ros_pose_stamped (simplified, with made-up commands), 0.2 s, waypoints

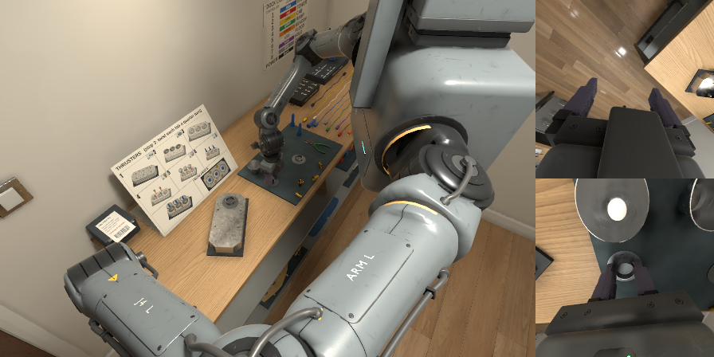R 291 -305 23, 0 0 -100, -45 -89 0, 32. L 481 374 269, 0 0 -100, 0 -100 0, 94. Base. Camera 249 529 951, 5 -67 -74, -100 -7 0
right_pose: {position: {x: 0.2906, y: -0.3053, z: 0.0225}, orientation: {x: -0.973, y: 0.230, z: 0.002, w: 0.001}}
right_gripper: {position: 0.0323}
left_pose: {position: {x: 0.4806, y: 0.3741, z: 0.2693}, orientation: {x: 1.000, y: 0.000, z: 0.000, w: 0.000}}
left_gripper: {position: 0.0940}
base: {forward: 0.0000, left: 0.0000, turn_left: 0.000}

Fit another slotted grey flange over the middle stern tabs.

right_pose: {position: {x: 0.2920, y: -0.3042, z: 0.0310}, orientation: {x: -0.973, y: 0.230, z: 0.002, w: 0.001}}
right_gripper: {position: 0.0003}
left_pose: {position: {x: 0.4803, y: 0.3747, z: 0.2691}, orientation: {x: 1.000, y: 0.000, z: 0.000, w: 0.000}}
base: {forward: 0.0002, left: 0.0002, turn_left: 0.000}
